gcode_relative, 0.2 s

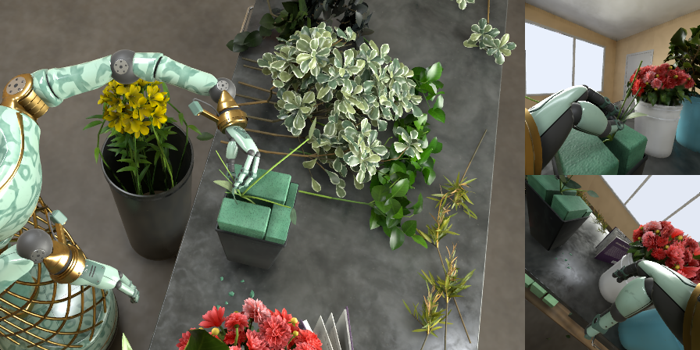R 393 -195 311, 0 0 -100, 100 0 0, 81, tips 13 -10 103, 18 89 104, 3 90 105. L 564 81 300, -3 -88 -48, -88 25 -40, 0, tips 12 -33 104, 20 -45 106, 5 -45 105. Camera 686 -571 1590, -5 47 -88, 97 22 6

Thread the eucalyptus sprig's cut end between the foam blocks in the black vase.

T2 G91 G1 X1.8 Y0.3 Z-8.9 A0.4 B0.2 C0.4 S0.0
